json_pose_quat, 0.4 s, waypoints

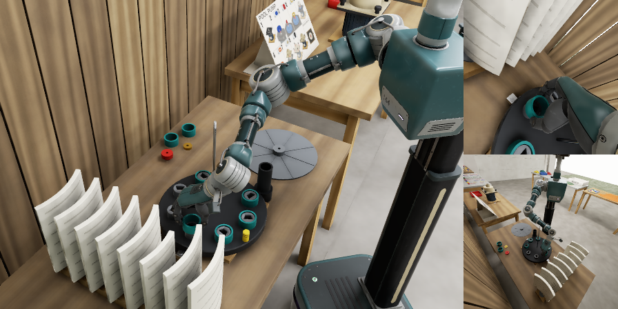R 621 -7 794, 1 0 -100, 89 -45 1, 44, tips 15 15 124, 24 74 125, 7 75 125, -10 42 56, -22 42 51. Base. Camera 754 883 1801, -20 -74 -64, -97 22 4
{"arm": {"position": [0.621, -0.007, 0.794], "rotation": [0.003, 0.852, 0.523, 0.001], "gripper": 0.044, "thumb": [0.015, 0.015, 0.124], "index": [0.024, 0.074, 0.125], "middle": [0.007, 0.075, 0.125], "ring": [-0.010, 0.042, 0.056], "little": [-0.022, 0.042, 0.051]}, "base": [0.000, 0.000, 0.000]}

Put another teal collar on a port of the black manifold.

{"arm": {"position": [0.621, -0.007, 0.785], "rotation": [0.005, 0.852, 0.523, -0.003], "gripper": 0.029, "thumb": [0.016, 0.034, 0.121], "index": [0.023, 0.065, 0.123], "middle": [0.006, 0.066, 0.123], "ring": [-0.011, 0.042, 0.056], "little": [-0.021, 0.041, 0.052]}}
